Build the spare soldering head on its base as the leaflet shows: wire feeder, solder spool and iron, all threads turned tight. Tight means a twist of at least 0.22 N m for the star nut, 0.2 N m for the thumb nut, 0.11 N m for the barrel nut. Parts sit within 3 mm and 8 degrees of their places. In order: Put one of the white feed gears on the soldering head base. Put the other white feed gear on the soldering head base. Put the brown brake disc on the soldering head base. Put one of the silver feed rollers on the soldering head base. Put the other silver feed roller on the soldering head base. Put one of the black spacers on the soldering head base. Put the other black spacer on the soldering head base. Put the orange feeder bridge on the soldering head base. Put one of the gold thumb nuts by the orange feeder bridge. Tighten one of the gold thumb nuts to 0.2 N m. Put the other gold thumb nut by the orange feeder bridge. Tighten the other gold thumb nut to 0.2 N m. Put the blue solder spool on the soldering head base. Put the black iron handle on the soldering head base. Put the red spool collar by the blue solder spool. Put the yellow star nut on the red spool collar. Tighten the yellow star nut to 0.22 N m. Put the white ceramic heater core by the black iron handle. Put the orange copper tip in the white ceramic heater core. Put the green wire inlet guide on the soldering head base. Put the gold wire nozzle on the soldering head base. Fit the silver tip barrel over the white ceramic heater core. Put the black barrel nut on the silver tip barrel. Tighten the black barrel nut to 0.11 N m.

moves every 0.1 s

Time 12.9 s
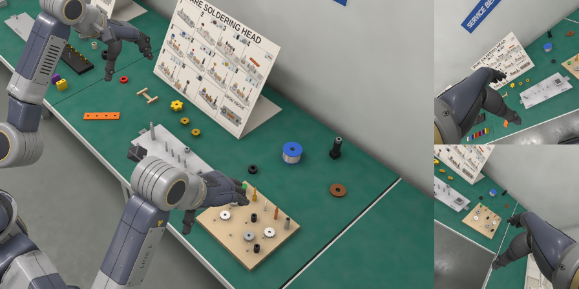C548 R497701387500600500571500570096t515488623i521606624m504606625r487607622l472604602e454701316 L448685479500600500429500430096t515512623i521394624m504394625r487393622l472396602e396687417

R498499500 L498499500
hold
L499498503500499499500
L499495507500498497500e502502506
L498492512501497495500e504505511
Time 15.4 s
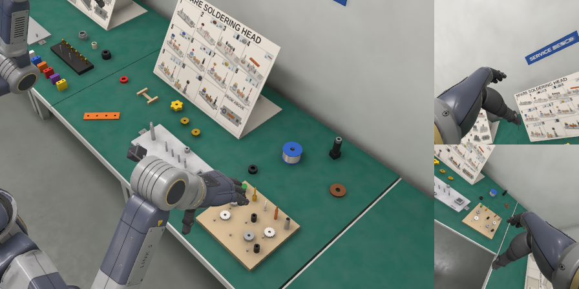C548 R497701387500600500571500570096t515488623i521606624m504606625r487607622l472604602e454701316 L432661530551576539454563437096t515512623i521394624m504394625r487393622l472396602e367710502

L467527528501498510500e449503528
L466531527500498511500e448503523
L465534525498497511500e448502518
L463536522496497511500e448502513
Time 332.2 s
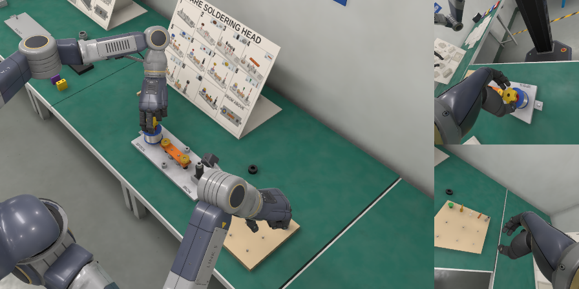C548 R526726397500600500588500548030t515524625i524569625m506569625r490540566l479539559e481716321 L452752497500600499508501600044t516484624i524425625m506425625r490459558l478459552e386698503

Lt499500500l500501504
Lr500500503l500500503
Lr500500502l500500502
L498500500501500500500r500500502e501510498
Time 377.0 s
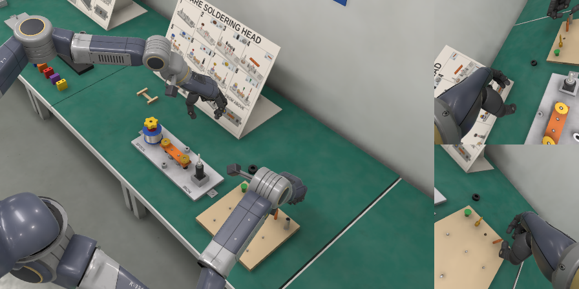C548 R539754429499600500553500585009t517529607i518564608m506543574r490541566l478539559e487723342 L491741495500600500401500488048t515485624i524422625m506422625r490460566l479461560e387684502

hold
hold
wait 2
R498499501
hold
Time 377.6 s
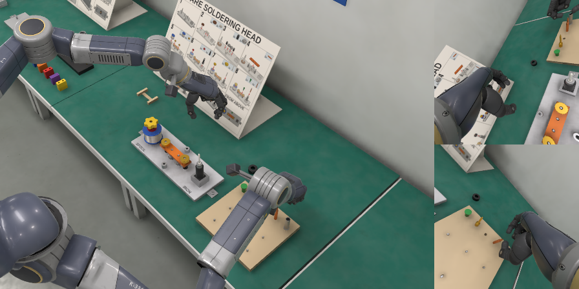C548 R538754429500600500553500585009t517529607i518564608m506543574r490541566l478539559e487723342 L491741495500600500401500488048t515485624i524422625m506422625r490460566l479461560e387684502

hold
hold
R498506499
R499513499500499499500
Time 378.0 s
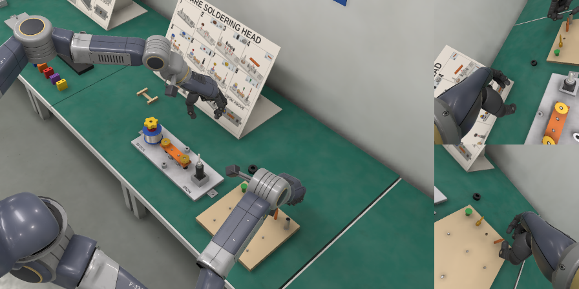C548 R538757429500600500553500585009t517529607i518564608m506543574r490541566l478539559e487724342 L491741495500600500401500488048t515485624i524422625m506422625r490460566l479461560e387684502

R499516499
R499515499
R499515500e498504501
R499513500
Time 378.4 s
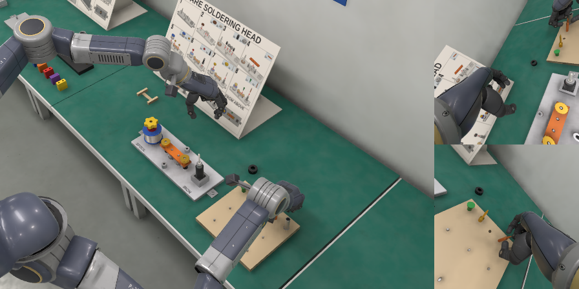C548 R538764429500600500552500585009t517529607i518564608m506543574r490541566l478539559e485727341 L491741495500600500401500488048t515485624i524422625m506422625r490460566l479461560e387684502

R499508500
hold
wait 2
Rt500505500i500495500
hold
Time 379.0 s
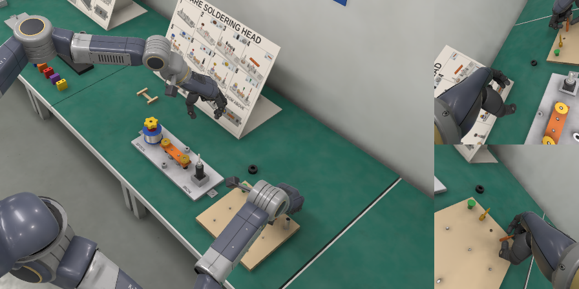C548 R538765429500600500553500585008t517530607i518564608m506543574r490541566l478539559e484728341 L491741495500600500401500488048t515485624i524422625m506422625r490460566l479461560e387684502

Ri500495500
Ri501495500
Rt500501500i501495500
Rt500502500i501495500
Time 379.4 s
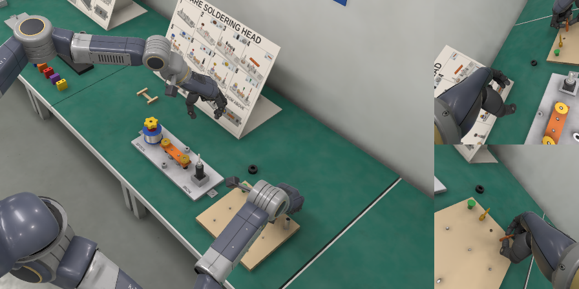C548 R538765429500600500553500585001t517535607i519557608m507543574r490541566l478539559e484728341 L491741495500600500401500488048t515485624i524422625m506422625r490460566l479461560e387684502

Rt500503499i500495499
Rt500500498i500498498l501500500
Rt501504496i501495496m500500498r500500498l501500499
Rt501508495i502492495m500500497r500500497l501500497
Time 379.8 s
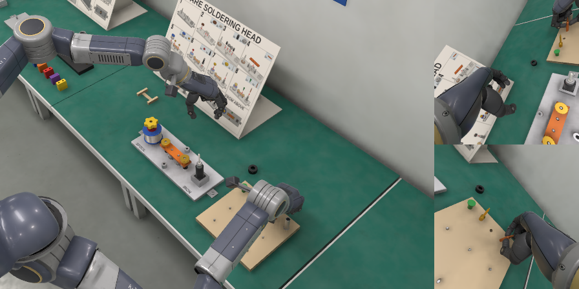C548 R538765429500600500553500585000t517535606i519554607m507543573r490541565l479539559e484728341 L491741495500600500401500488048t515485624i524422625m506422625r490460566l479461560e387684502

Rt501509495m500500497
Rt501509496i501491495m500500497r500500497
R498499499t501509496i501490495m500500497r500500497l501501498
Rm500500497l501501498
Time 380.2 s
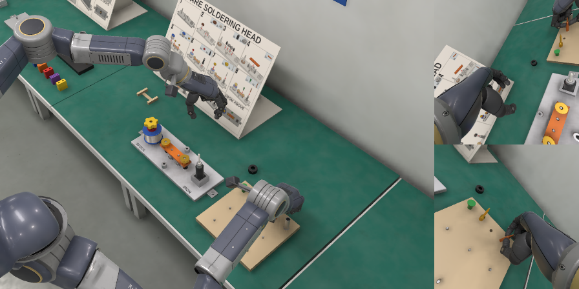C548 R538765429500600500553500585000t518536605i519554608m507543569r490540562l479540556e484728341 L491741495500600500401500488048t515485624i524422625m506422625r490460566l479461560e387684502

Rm500500497r500500497l500501498
R499496500m500500497l500500498
R498491500m500500497r500501497l500500498
R498486499
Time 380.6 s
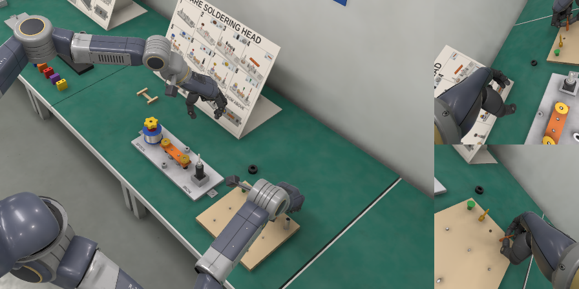C548 R538764429500600500553500585000t518536606i519554608m507544566r490541559l479540553e485728341 L491741495500600500401500488048t515485624i524422625m506422625r490460566l479461560e387684502

R498485500i502490494m500501498r500501498l500501498
R494484503
R487481507
R479479513m500501499r500501499l500501499
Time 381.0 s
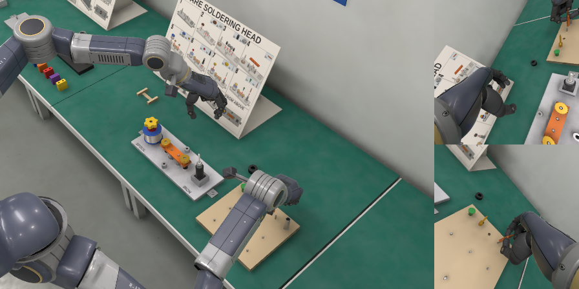C548 R536757430500600500553500585000t517536606i519554608m507544564r490541557l478541551e486725342 L491741495500600500401500488048t515485624i524422625m506422625r490460566l479461560e387684502

R470479519501500499500e505493505
R462478524e506493508
R455477528501500499500e507494514
R450477531502500499500e508493520
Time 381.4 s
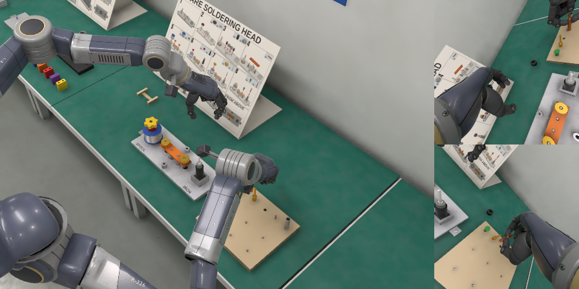C548 R520747440502600502553497585000t517536606i519554608m507545563r490542556l478542551e488722345 L491741495500600500401500488048t515485624i524422625m506422625r490460566l479461560e387684502

R449477532502500499500e509491525
R450478532502500499500e509490530
R452480531e508489533
R458486526501500500500e505492532
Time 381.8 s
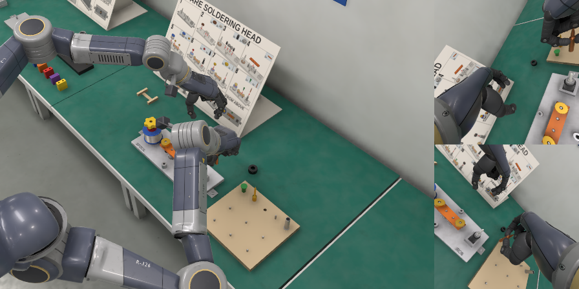C548 R498738455503600505553494585000t517536606i519554608m507545563r490542556l478542551e492718358 L491741495500600500401500488048t515485624i524422625m506422625r490460566l479461560e387684502

R468493519501500500500e502496524
R480498511501500500500e501498514
R491500504
hold
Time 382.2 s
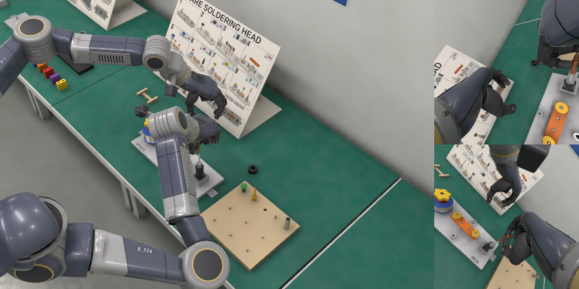C548 R488736460504600506553493585000t517536606i519554608m507545563r490542556l478542551e493717365 L491741495500600500401500488048t515485624i524422625m506422625r490460566l479461560e387684502

hold
hold
R499499500
R499499500500500499500
R499499500499500498500
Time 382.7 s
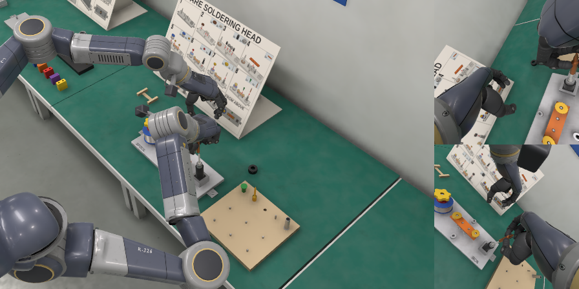C548 R489736460504600506553493585000t517536606i519554608m507545563r490542556l478542551e493717365 L491741495500600500401500488048t515485624i524422625m506422625r490460566l479461560e387684502

R500500500498500496500
R500501500
R499502500
R498503500
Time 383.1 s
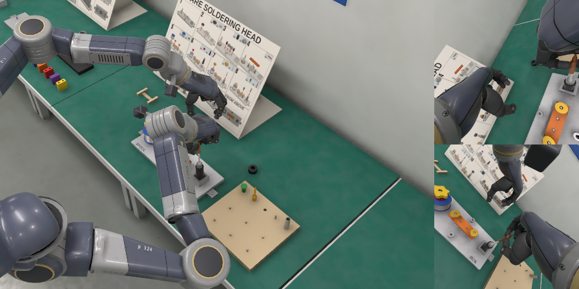C548 R489737461507600504553492585000t517536606i519554608m507545563r490542556l478542551e493716365 L491741495500600500401500488048t515485624i524422625m506422625r490460566l479461560e387684502

R499504499
R499503499
R499502500
R499501500
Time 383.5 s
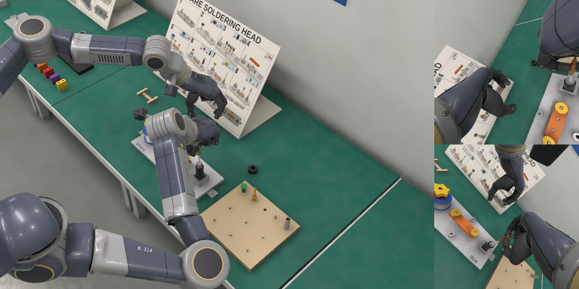C548 R489738460508600504553492585000t517536606i519554608m507545563r490542556l478542551e492717365 L491741495500600500401500488048t515485624i524422625m506422625r490460566l479461560e387684502

R499501500t501508497i502490493r500501500
R499502499
R499503499
R499504500
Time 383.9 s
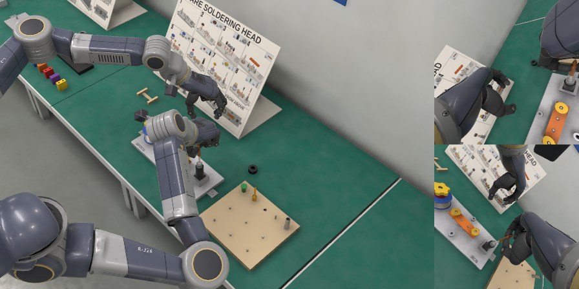C548 R489740460507600504553493585000t517535606i519554608m507545563r490543556l478542551e492718365 L491741495500600500401500488048t515485624i524422625m506422625r490460566l479461560e387684502

R499504500
R499505500
R499505499
R499505499
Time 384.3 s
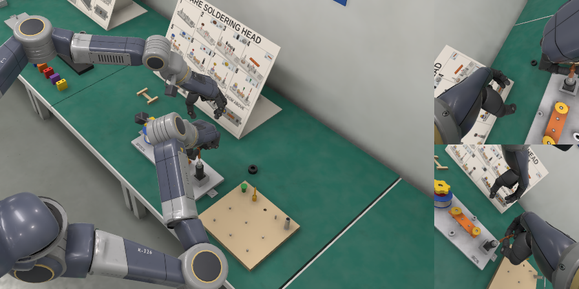C548 R489742461508600504553492585000t517535606i519554608m507545563r490543556l478542551e492719364 L491741495500600500401500488048t515485624i524422625m506422625r490460566l479461560e387684502

R499505499
R499505500
R499504500
R499504500
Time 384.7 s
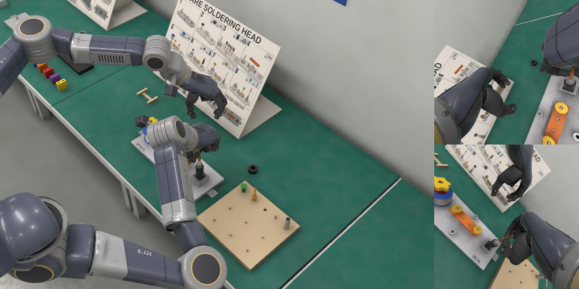C548 R489744461507600504553493585000t517535606i519554608m507545563r490543556l478542551e491721364 L491741495500600500401500488048t515485624i524422625m506422625r490460566l479461560e387684502

R499505499
R499505499
R499504499
R499503500
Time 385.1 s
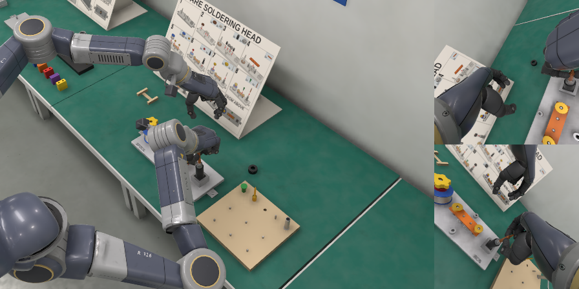C548 R489747460507600504553493585000t517535606i519554608m507545563r490543556l478542551e490722363 L491741495500600500401500488048t515485624i524422625m506422625r490460566l479461560e387684502

hold
hold
hold
Rt501505498i501495497
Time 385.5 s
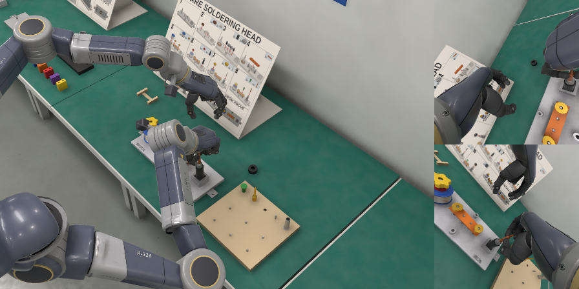C548 R489747461507600504553492585000t517535606i519554608m507545563r490543556l478542551e490722363 L491741495500600500401500488048t515485624i524422625m506422625r490460566l479461560e387684502

Rt500500501i500499500
Rt500498500i500501500
Rt500497501i500503500
Rt500496500i500504500
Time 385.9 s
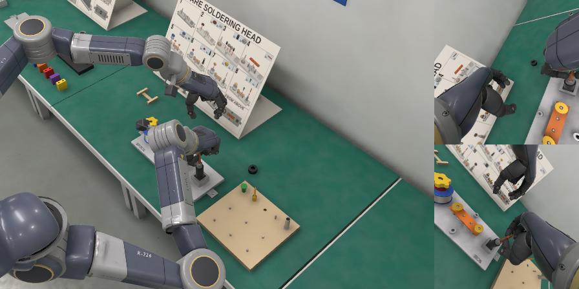C548 R489747461507600504553493585003t517533607i519556608m507545563r490543556l478542551e490723363 L491741495500600500401500488048t515485624i524422625m506422625r490460566l479461560e387684502

Rt500495500i499508500m500499503r500499502l500499501
Rt500498500i499506500m500499507r500500504l501497503
Rt500501500m500498507r500499504l500499504
Rm500499507r500497504l500499503
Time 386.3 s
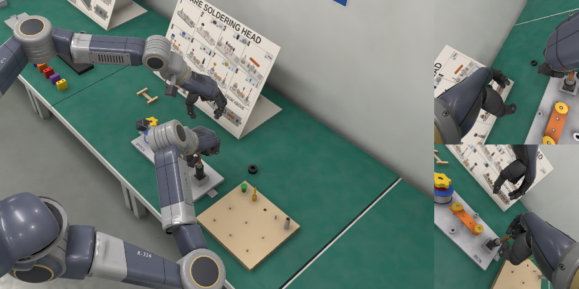C548 R489747461507600504553493585007t517531607i518562608m507543570r490542560l478540554e490723363 L491741495500600500401500488048t515485624i524422625m506422625r490460566l479461560e387684502

Rm500500505r500497504l501499506
R499494499r500499505
R499484499e504489503
R499478500r500500502e506485505
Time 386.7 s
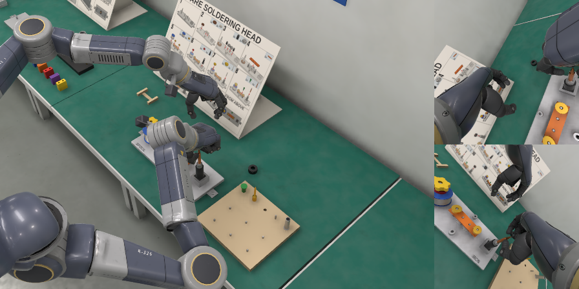C548 R489743460508600504553492585007t517532607i518563608m507544574r490540565l479539559e491720364 L491741495500600500401500488048t515485624i524422625m506422625r490460566l479461560e387684502

R498478500r500500501e505487506
R499483500
hold
R499498499
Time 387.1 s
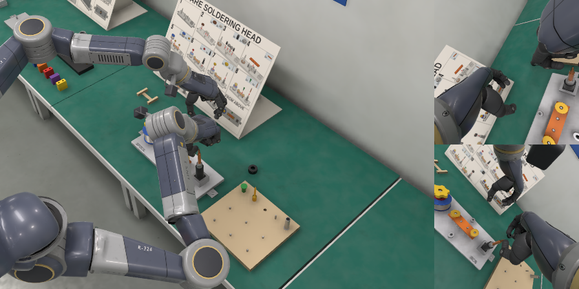C548 R489737461507600504553492585007t517532607i518563608m507544574r490540566l479539559e493716365 L491741495500600500401500488048t515485624i524422625m506422625r490460566l479461560e387684502

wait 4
R499500499
hold
hold
hold
Rt501497504i499504505m499500505
Rt501485513i498517515m498505523
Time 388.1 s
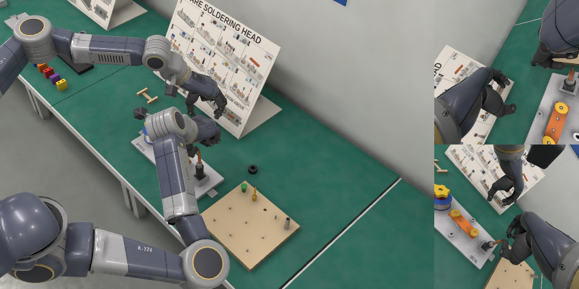C548 R489737460507600504553492585009t518530609i517565611m506543577r490540566l479539559e493716365 L491741495500600500401500488048t515485624i524422625m506422625r490460566l479461560e387684502

Rt500471517i502532517m497528544
Rt498463512i505534511m500552545
Rm502553529
Rt498484500i505511499m501536509
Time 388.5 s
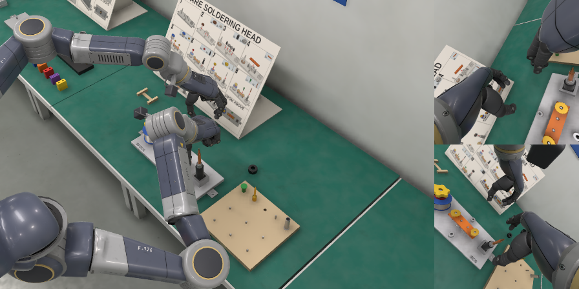C548 R489737460507600504553493585090t516493624i521602625m506594626r490540566l479539559e493716365 L491741495500600500401500488048t515485624i524422625m506422625r490460566l479461560e387684502

Rt499493499i503505499m501519500
Rm500509499
hold
R500500500t500505501i500494501m500496500 L497499501
